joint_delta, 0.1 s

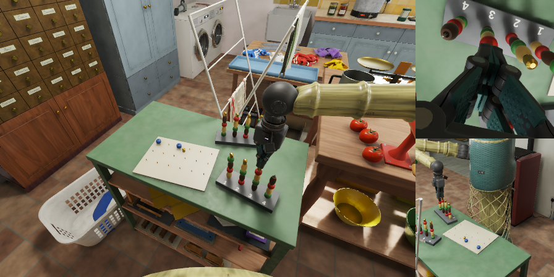R joints 112 53 70 128 99 80 -76, 573 -182 180, 0 0 -100, 54 84 0, 0. Torso joints 625. Base. Head 0 43. Camera 133 -1 680, 74 0 -68, 0 -100 0

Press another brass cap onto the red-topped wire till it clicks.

R496500497500495496499501 B500500500
